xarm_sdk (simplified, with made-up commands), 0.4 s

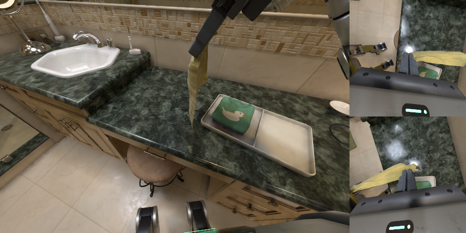R 531 -169 355, 26 40 -88, 84 -54 0, 2. L 360 -76 355, 26 39 -88, 84 -55 0, 2. Base. Head -6 48. Camera 118 -8 438, 67 -7 -74, -10 -99 0
right.set_servo_cartesian([531.1, -168.8, 354.5, -180.0, -28.2, 57.0])
right.set_gripper_position(15)
left.set_servo_cartesian([360.4, -76.2, 355.4, 179.8, -28.1, 56.9])
left.set_gripper_position(13)
base.move(0.0, 0.0, 0.0)
head.move(-5.9, 47.9)

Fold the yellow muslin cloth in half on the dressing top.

right.set_servo_cartesian([533.4, -162.3, 339.0, -180.0, -28.2, 57.0])
right.set_gripper_position(30)
left.set_servo_cartesian([362.5, -69.9, 339.1, 179.9, -28.1, 56.9])
left.set_gripper_position(29)
